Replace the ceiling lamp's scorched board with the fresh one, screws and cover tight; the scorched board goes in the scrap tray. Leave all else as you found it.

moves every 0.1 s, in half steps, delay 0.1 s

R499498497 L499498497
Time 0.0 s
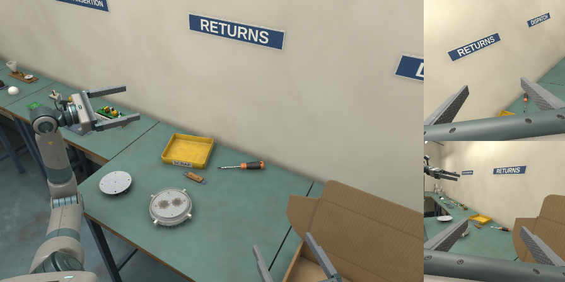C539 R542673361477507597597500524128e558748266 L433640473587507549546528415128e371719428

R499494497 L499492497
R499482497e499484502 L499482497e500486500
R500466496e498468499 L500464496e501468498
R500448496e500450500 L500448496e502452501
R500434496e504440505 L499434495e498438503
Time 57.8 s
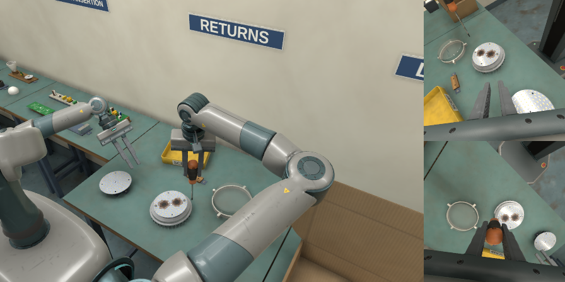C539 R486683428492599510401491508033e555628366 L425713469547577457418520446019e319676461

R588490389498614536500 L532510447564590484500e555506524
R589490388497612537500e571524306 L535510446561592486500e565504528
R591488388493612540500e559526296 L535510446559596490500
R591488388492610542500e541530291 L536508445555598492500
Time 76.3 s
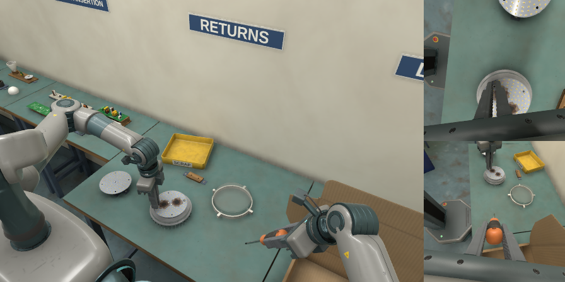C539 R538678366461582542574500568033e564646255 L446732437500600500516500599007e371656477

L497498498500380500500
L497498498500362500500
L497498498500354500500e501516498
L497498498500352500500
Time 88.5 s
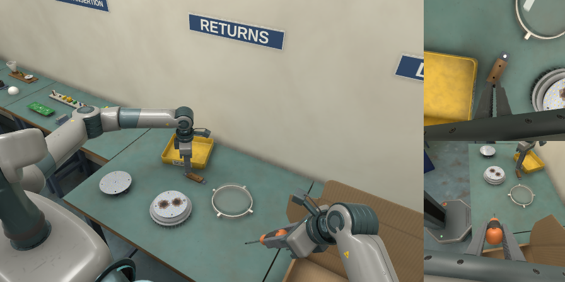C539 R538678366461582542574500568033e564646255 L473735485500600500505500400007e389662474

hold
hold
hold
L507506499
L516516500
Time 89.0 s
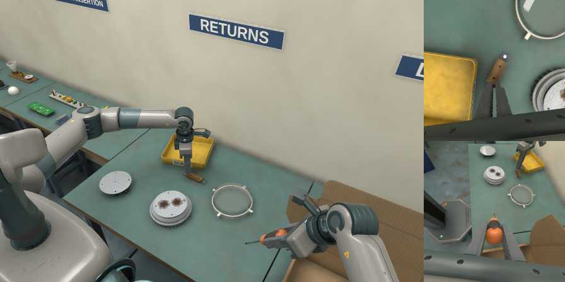C539 R538678366461582542574500568033e564646255 L474735485500600500505500400007e389662474

L517520498
L512520500
L504518500
L500516500
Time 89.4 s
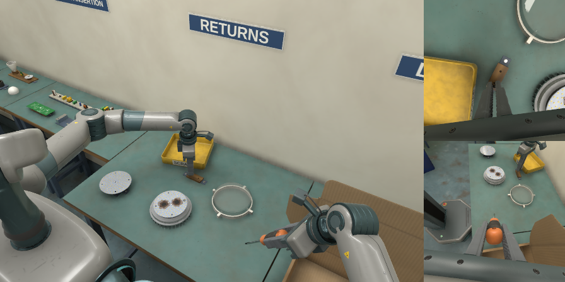C539 R538678366461582542574500568033e564646255 L476738485500600500505500400007e392664473

hold
hold
hold
hold
L497500498500500500511
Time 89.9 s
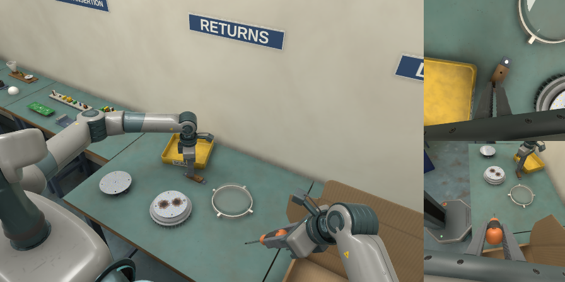C539 R538678366461582542574500568033e564646255 L477740485500600500505500400007e392665473

hold
hold
hold
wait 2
L498472499
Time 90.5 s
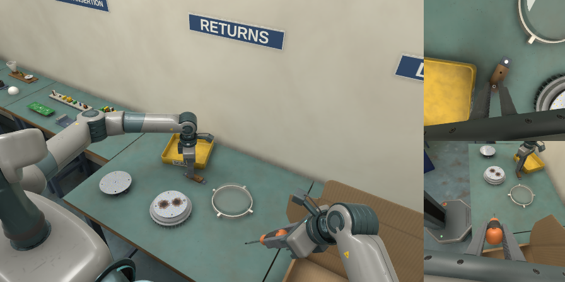C539 R538678366461582542574500568033e564646255 L477740485500600500505500400018e392665473

L497444498500504500500
L497416489501526498500
L496410475500556500500
L493430459500588500500
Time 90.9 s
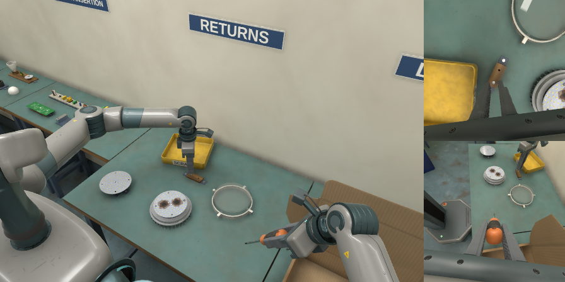C539 R538678366461582542574500568033e564646255 L476732484500600500498500400018e392662474

L494460450500610500500
L491484447500622500500
L490496444499626502500
L491498442499628502500
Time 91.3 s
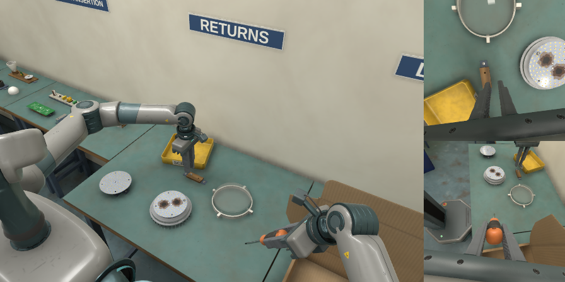C539 R538678366461582542574500568033e564646255 L476725477500600501440501420018e390657474

L491498442499630502500
L492498440500630500500
L491498442500630500500e500494500
L491500442498630499500e504490500
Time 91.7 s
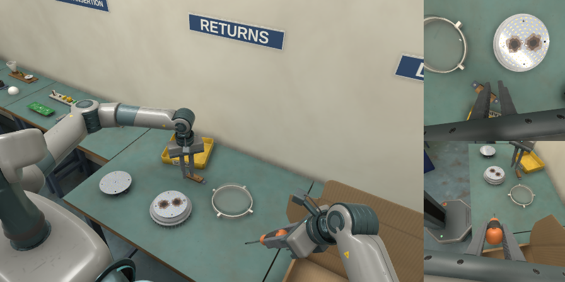C539 R538678366461582542574500568033e564646255 L475725467500600501402500482018e390656475

L491498442499630502500e510492499
L491498442499630502500e510494499
L491498442500630500500
L491500442500630500500
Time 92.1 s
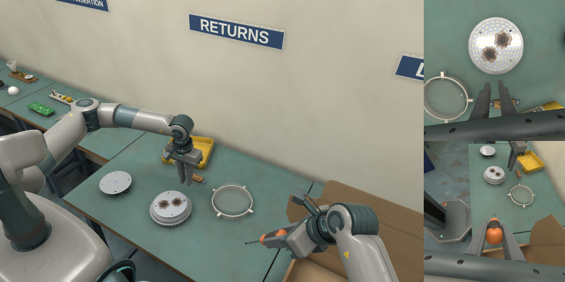C539 R538678366461582542574500568033e564646255 L474725458500600501416500553018e390655475

L491498442500630500500
L490498444499626502500
L491500447499620502500
L492506457499596502500
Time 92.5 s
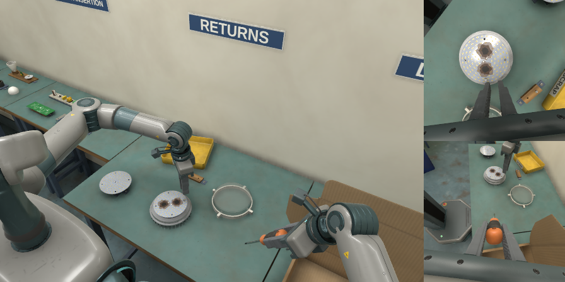C539 R538678366461582542574500568033e564646256 L473725448500600501474499596018e392654474

L495512469498568499500
L497512482498538499500
hold
L497502498500506500500
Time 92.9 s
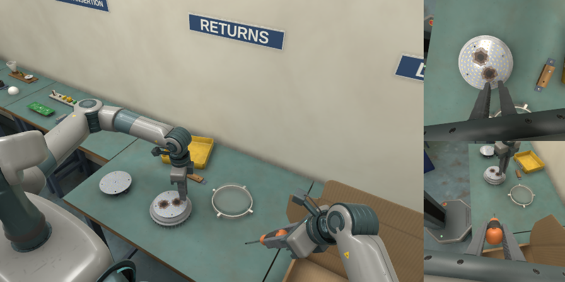C539 R538678366461582542574500568033e564646256 L472727443500600500512500599018e393655474

hold
hold
hold
L498510499
L498522499
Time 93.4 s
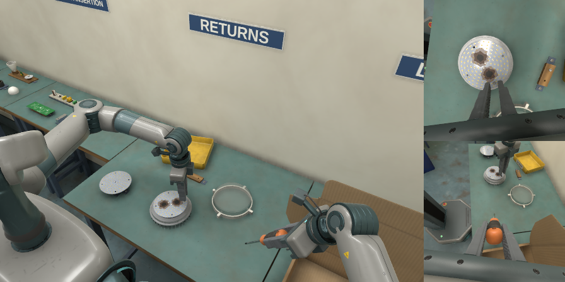C539 R538678366461582542574500568033e564646256 L472727443500600500513500599018e393656474

L498528499
L498526499
hold
hold
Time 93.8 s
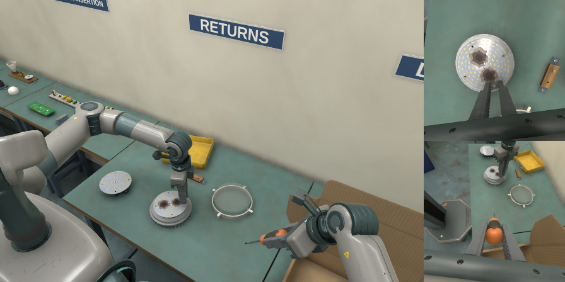C539 R538678366461582542574500568033e564646256 L472731443500600500513500599018e393658474

hold
L497500501500500500481
hold
hold
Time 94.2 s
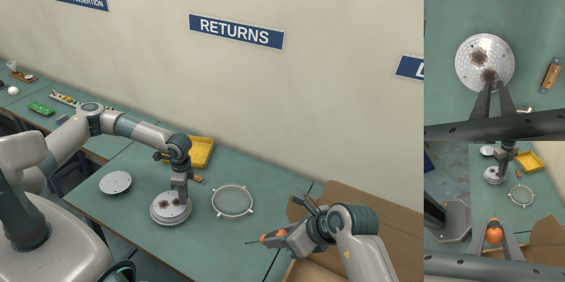C539 R538678366461582542574500568033e564646256 L472732443500600500513500599008e393659474

hold
L498498499500496500500
L497498501500474500500
L497498501500444500500
L497498501500408500500
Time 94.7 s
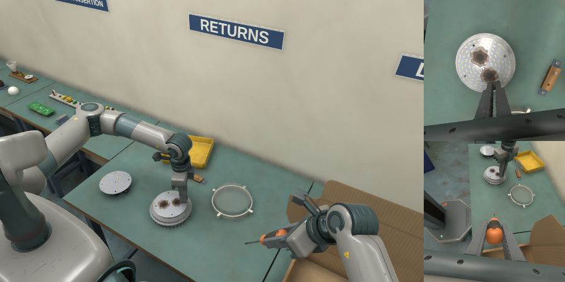C539 R538678366461582542574500568033e564646256 L472732443500600500505500600007e393659474

L497498501500380500500
L497498501500362500500
L497498501501354498500
L497498501501352498500
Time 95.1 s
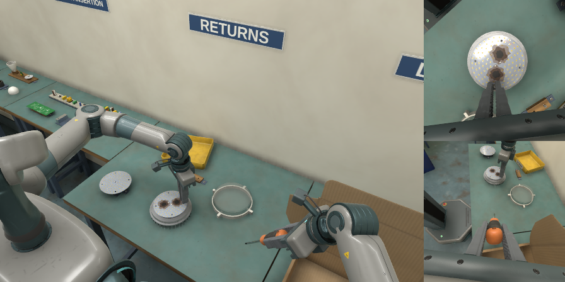C539 R538678366461582542574500568033e564646256 L472732443500600500442500581007e393660474

L496498500500352500500e502512497
L496498500500352500500
L496498500500352500500
L497498498500350500500
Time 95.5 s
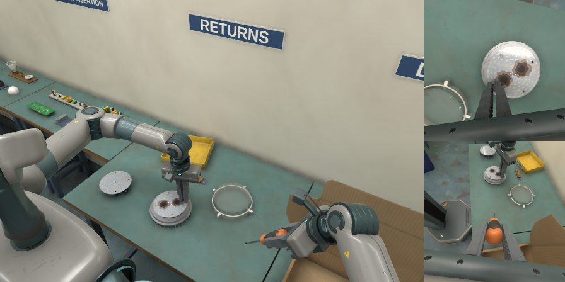C539 R538678366461582542574500568033e564646255 L472732443500600500401500510007e393663473

L497498498500350500500
L497498498500350500500
L497498498500352500500
L497498498500352500500
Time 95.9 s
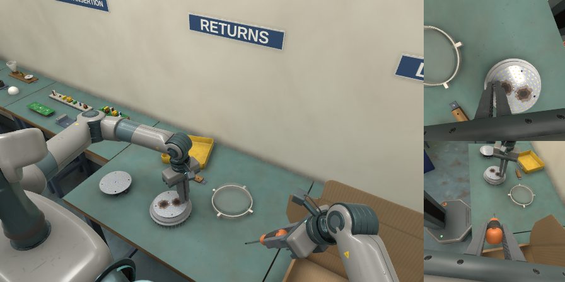C539 R538678366461582542574500568033e564645255 L472732443500600500427500431007e393666473

L497498498500352500500e502518497
L497498498500350500500
L497498498500350500500
L497498498500352500500
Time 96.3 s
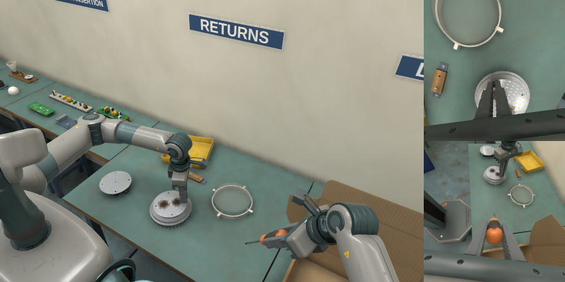C539 R538678366461582542574500568033e564646255 L472732443500600500504500400007e393669472

L497498498500352500500
L497498498500352500500
L497498498500350500500
L497498498500350500500
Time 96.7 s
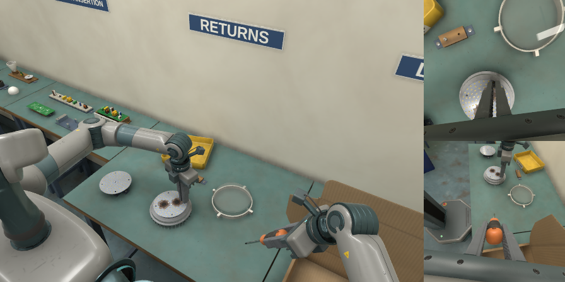C539 R538678366461582542574500568033e564646255 L472732443500600500578500437007e393673471

L497498498500350500500e504522493
L497498498500352500500
L497498498500356500500e503518495
L497498498500372500500e502496501
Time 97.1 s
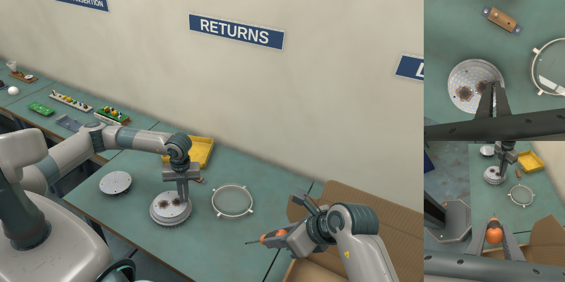C539 R538678366461582542574500568033e564646255 L472732443500600500598500518007e393677470

L497498498500398500500
L497498498500434500500e501490503
hold
hold
